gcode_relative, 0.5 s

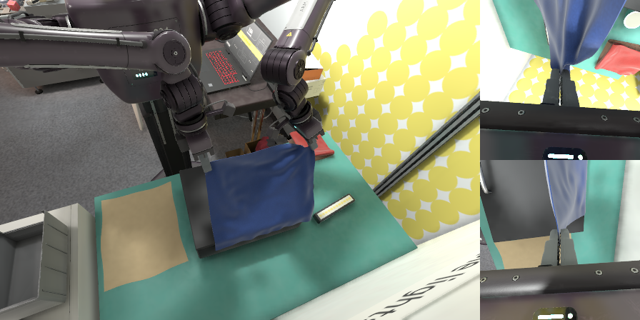R 414 30 340, 26 8 -96, 96 -8 25, 2. L 455 351 315, 27 45 -85, -96 8 -26, 2. Base. Camera 743 -65 848, -50 30 -82, 44 90 6

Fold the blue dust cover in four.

T1 G91 G1 X-44.2 Y5.4 Z-34.3 A-0.2 B-2.7 C-0.1 S0.4
T2 G91 G1 X-44.2 Y4.1 Z-34.0 A0.0 B-2.1 C-0.1 S0.0
